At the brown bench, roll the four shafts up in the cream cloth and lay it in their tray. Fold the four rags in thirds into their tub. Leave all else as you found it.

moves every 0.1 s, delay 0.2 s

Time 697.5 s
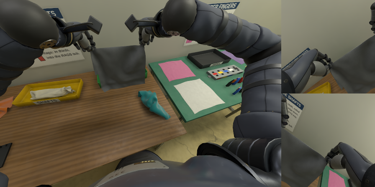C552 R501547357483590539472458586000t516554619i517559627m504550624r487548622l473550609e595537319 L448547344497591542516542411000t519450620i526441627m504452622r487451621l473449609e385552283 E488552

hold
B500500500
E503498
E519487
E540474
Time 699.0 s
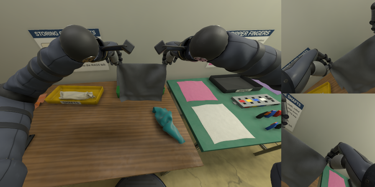C544 R527550352491591542491458590000t516554619i517559627m504550624r487548622l473550609e611540294 L473550351506591542496542409000t519450620i526441627m504452622r487451621l473449609e398555304 E500544

hold
hold
hold
hold
hold
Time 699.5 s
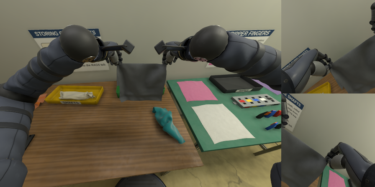C544 R527550352491591542491458590000t516554619i517559627m504550624r487548622l473550609e611540294 L473550351506591542496542409000t519450620i526441627m504452622r487451621l473449609e398555304 E500544

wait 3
R501500505 L501500504
R503499510501500500500 L502500509501499500500
R503500513501499500500 L503500512
R503500514 L503500512501499500500
R503499514 L502500513501499500500
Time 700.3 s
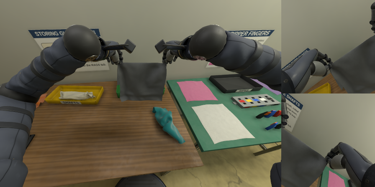C544 R528550355491590542490457590000t516554619i517559627m504550624r487548622l473550609e611540295 L474550353505590543497543410000t519450620i526441627m504452622r487451621l473449609e399555304 E500544

R502499516501500500500 L501500514501499500500
R500500519502499500500 L500500517502499500500
R499501522502499500500 L499500520502499500500
R498500525502499500500 L498500523502499500500
R498500527502499500500e493500506 L497500525502499500500
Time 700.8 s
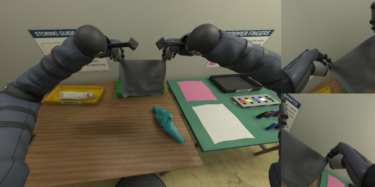C544 R528550366491589544489456589000t516554619i517559627m504550624r487548622l473550609e609542296 L474550363504589545499545411000t519450620i526441627m504452622r487451621l473449609e401556306 E500544

R498501527502499500500 L497500525502499500500
R498500527503499500500 L497500525503499500500
R497501527 L498500525503498500500
R498500527502499501500 L498501525e503499502
R498501526503499501500 L497501523502499500500
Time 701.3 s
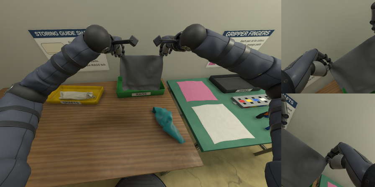C544 R527550380490588546487453587000t516554619i517559627m504550624r487548622l473550609e604543300 L473550376503588548501548412000t519450620i526441627m504452622r487451621l473449609e404557307 E500544

R498501523503499500500 L497501521503499500500
R498501519502499500500 L498502517
R499503515e494498504 L498503514
R499504512e494499504 L499503511
R499503510 L499504509500499500500
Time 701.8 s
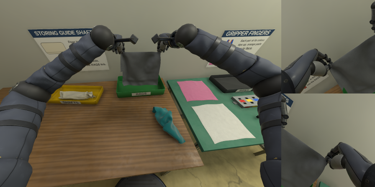C544 R526551392488587549486450586000t517554619i517559627m504550624r487548622l473550609e600544304 L472551387502587550502550413000t519450620i526441627m504452622r487451621l473449609e406557308 E500544

R499506508500499500500 L499506508
R500507508 L499507507
R500510506499500500500 L500510505499500499500
R499512503498500500500 L500512503498500499500
R499513501497500500500 L499513501497500500500
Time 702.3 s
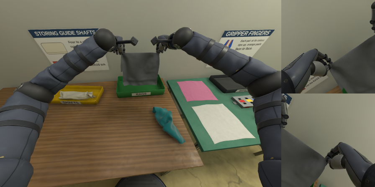C544 R526555397488587548485451586000t517554619i517559627m504550624r487548622l473550609e598546305 L471555391502587549503549413000t519450620i526441627m504452622r487451621l473449609e407559309 E500544

R500514500497500500500 L500514500497500500500
R500515500497500499500 L500515500497500500500
R500516500497500499500 L500515500497500499500
R500515501497500500500 L500515500
R500514500497500500500 L499514500498500500500
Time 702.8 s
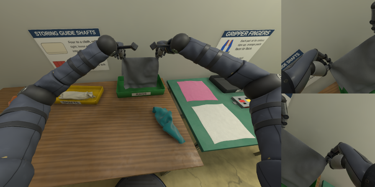C544 R525562397489589544484455588000t517554619i517559627m504550624r487548622l473550609e597548306 L471562391502589545503545411000t519450620i526441627m504452622r487451621l473449609e407561309 E500544

R500509500 L500509500498500500500
hold
hold
hold
hold
